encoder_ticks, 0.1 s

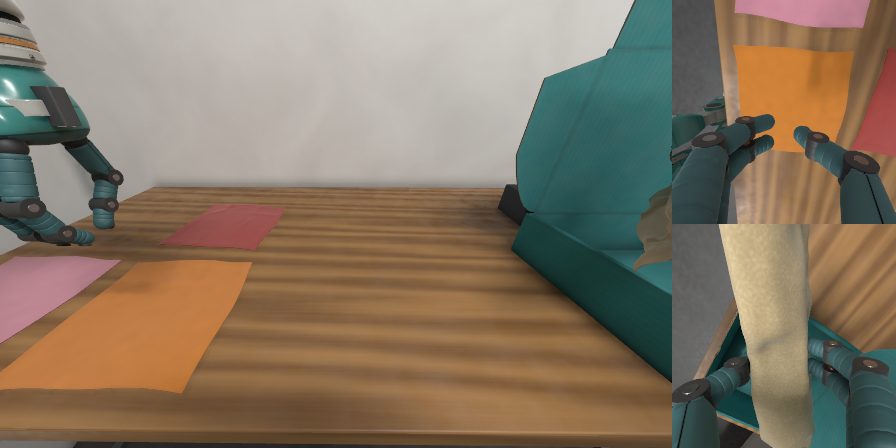R joints 69 90 -55 104 99 -90 -4, 418 -404 1011, 0 0 -100, 81 59 0, 43, tips 0 -33 146, 12 27 147, -12 28 147. L joints 94 78 -90 112 -82 75 52, 420 280 949, -1 1 -100, 100 0 -1, 19, tips 0 18 145, 12 -17 147, -12 -17 146. Torso joints 483. Base. Head 0 28. Camera 200 0 1067, 88 0 -47, 0 -100 0
2837,3077,1424,3231,3174,1019,1998,43,0,-33,146,12,27,147,-12,28,147,3118,2934,1023,3322,1113,2898,2637,19,0,18,145,12,-17,147,-12,-17,146,483,0,0,2048,2049,2366

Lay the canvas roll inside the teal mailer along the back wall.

2823,3099,1424,3210,3177,1032,2041,28,0,-16,142,12,13,143,-12,15,144,3118,2933,1023,3321,1113,2898,2637,18,0,19,145,12,-17,147,-12,-17,146,483,0,0,2048,2049,2367
